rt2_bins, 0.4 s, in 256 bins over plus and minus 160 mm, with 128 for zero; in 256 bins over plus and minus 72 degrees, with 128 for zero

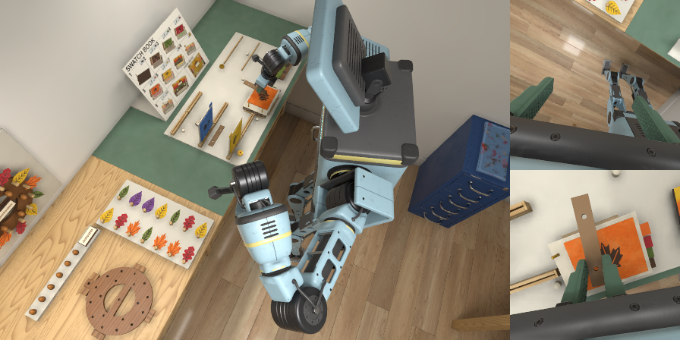R 331 -394 906, 20 -12 -97, -39 -92 4, 21. L 282 319 1229, 0 0 -100, 0 -100 0, 110. Base. Camera 260 647 2120, 2 -46 -89, -98 -16 6

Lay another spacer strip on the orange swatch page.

0 100 147 119 129 124 140 255 128 128 128 128 128 128 0 128 128 128
